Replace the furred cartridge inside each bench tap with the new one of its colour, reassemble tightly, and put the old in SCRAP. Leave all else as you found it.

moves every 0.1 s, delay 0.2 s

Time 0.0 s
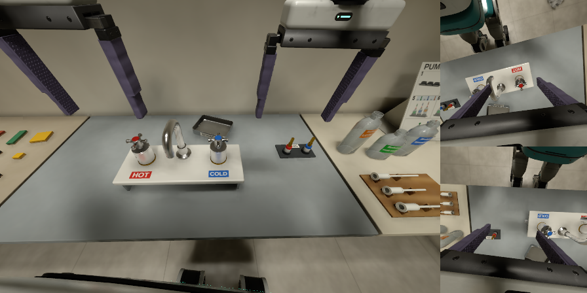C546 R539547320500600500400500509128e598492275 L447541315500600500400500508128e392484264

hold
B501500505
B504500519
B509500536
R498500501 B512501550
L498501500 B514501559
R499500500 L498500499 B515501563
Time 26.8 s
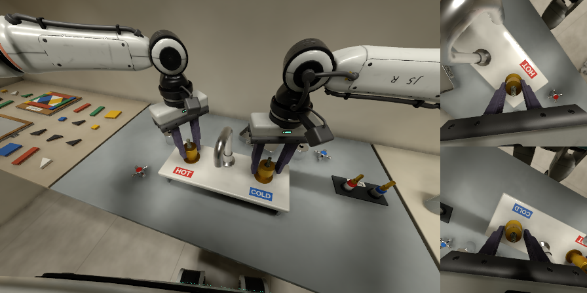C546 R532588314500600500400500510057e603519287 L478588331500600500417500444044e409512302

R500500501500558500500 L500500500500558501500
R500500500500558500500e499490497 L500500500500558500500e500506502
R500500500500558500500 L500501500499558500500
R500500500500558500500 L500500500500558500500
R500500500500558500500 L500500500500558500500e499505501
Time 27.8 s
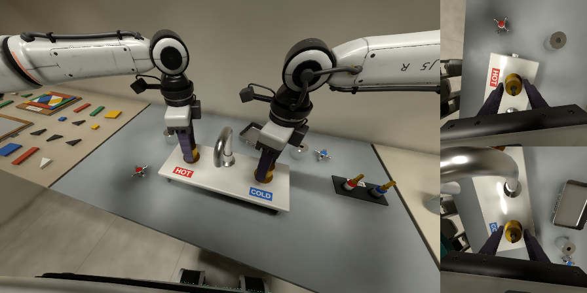C546 R532587314500600500569500572057e600509284 L478587331499600500506500600057e408520304

R500500500500557500500 L500500500500558500500
R500500500500558500500e494487496 L500501500500558500500e499504500
R500500500500558500500 L500500500500558500500
R500500499500558499500 L500499500500558500500
R500500500500558499500 L500500500500558500500e501504501
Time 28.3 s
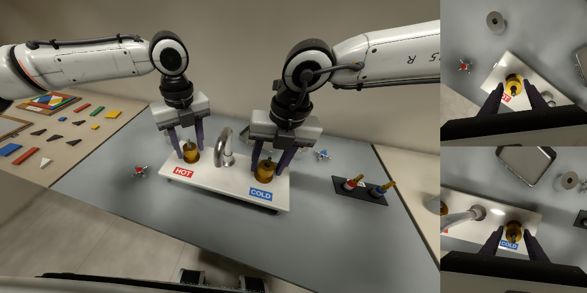C546 R532588314500600500595500470057e599503282 L478588331500600500593500538057e408523304

R500500501500554500470 L500501500500554500470
R500500500500534500500 L500500500500534500500
R500500500500509500500 L500500500500508500500
R500500500500479500500e502503501 L500500500500479500500
R500500500500454500500 L500500500500456500500e500494499
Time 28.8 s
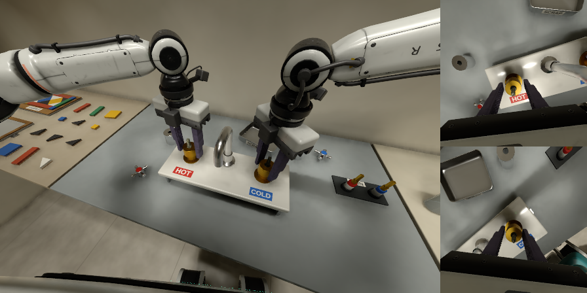C546 R532587314500600500540500408040e595496281 L478587331500600500589500455057e407526305

R500500500500445500500 L501500500500446500500
R500500500500444500500 L500500500500444500500
R500500500500443500500 L500500500500444500500e500494499
R500500500500444500500 L500500500500444500500
R500500500500444500500e504510503 L500500500501444500500
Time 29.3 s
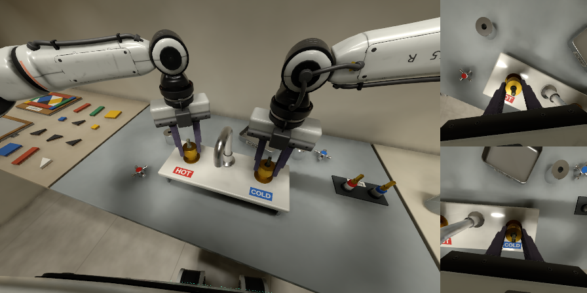C546 R532588314500600500599500484040e598503283 L478588331500600500587501550041e408523304

R500500500500443500500 L500500500501444500500
R500500500500444500500 L500500500501445500500e500493498
R500500500500444500500 L500500500501445500500
R500500500500444500500e502509503 L500500500501444500500
R500500500500444500500 L500500500501444500500
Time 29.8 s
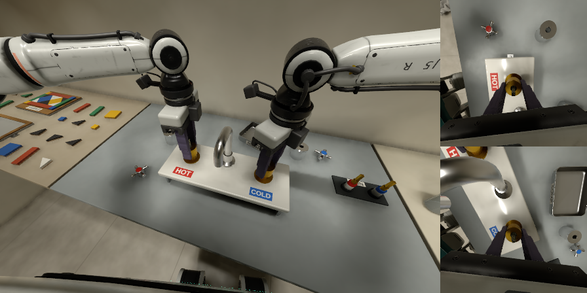C546 R532587314500600500569500572040e600508284 L478587331500600500509500600041e408520304

R500500500500443500500 L500500500501444500500e500492498
R500500500500443500500 L500500500501444500500
R500500500500444500500 L500500500501445500500
R500500500500444500500e500506502 L500500500501445500500e502491498
R500500500500444500500 L500500500501444501500
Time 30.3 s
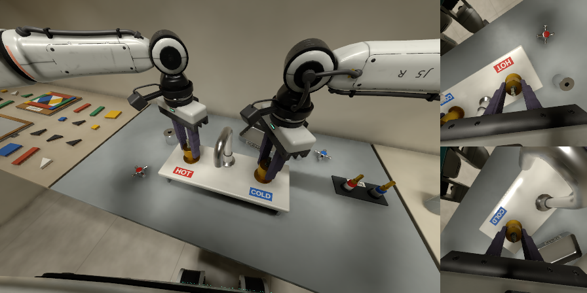C546 R532587314500600500468500595040e602514286 L478588331500600500416500555041e408518303

R500500500500444500500 L500500500500444501500
R500500500500443500500 L500500499500444501500e502492498
R500500500500443500500 L500500499500444501500
R500500500500444500500e500504501 L500500499500445501500e503490498
R500500500500444500500 L500500499500445500500
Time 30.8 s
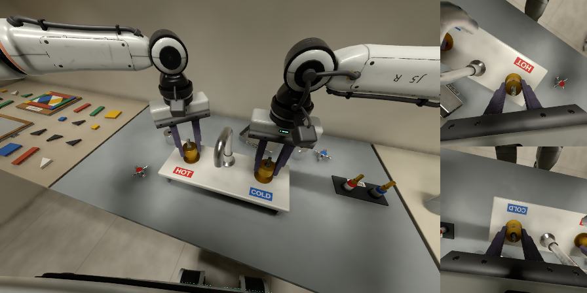C546 R532587314500600500400500505040e603519287 L478587331500600500418500443041e409513302

R500500500500444500500 L500500500500444500500e504489497
R500500500500448500500 L501500500500448500500
R500500500500468500500 L501500500500468500500
R500500500500489500500 L501500500500489500500
hold
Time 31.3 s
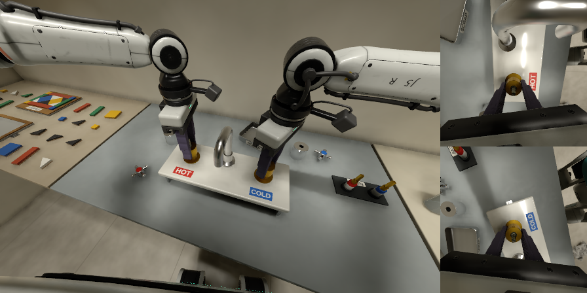C546 R532587314500600500433500425040e603522288 L478587331500600500492500400041e410508301

hold
R500500500500501500517 L501500500500502500517
R500500500500506500500 L501500500500506500500
R500500500500526500500 L501500500500526500500
R500500500500547500500e500492498 L500500500500548501500
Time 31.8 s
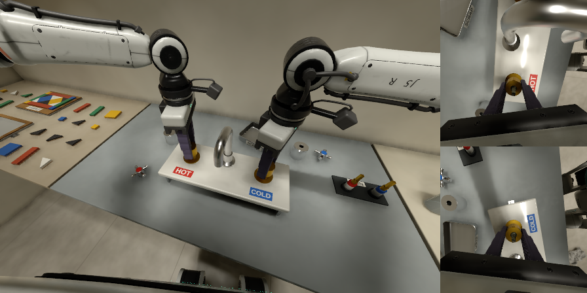C546 R532587314500600500435500424040e603522288 L478587331500600500494500400041e410508300

R500500500500556500500 L499500500500557501500
R500499500500558500500 L500500500500558500500e498507502
R500500500500558500500 L500500500500558500500
R500500500500558500500e499491498 L500500500500558500500
R500500500500558500500 L500500500499558500500
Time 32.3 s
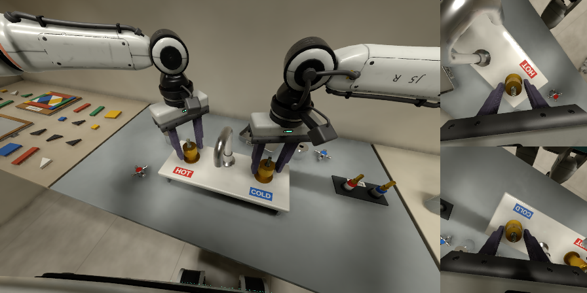C546 R532587314500600500400500506057e603519287 L478587331500600501416500445058e409512302

R500500500500558500500 L500500500500558501500e500506502
R500500500500558500500 L500500500500558501500
R500500500500558500500e499490497 L500499500500558500500
R500500500500558500500 L500500501500558500500
R500500500500558500500 L500501500500558500500e499505501
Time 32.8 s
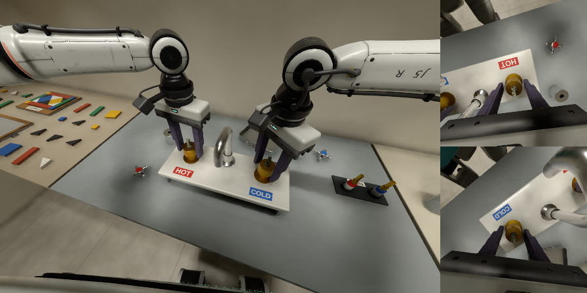C546 R532587314500600500462500593057e602515286 L478587331500600500414500552058e408516303

R500500500500558501500 L500500500500558500500
R500500500500558500500e498490497 L500500500500558500500
R500500500500558500500 L500500500500557501500
R500500500500557500500e497487496 L500500500500557500500e500504501
R500500499500557500500 L500500500500558500500
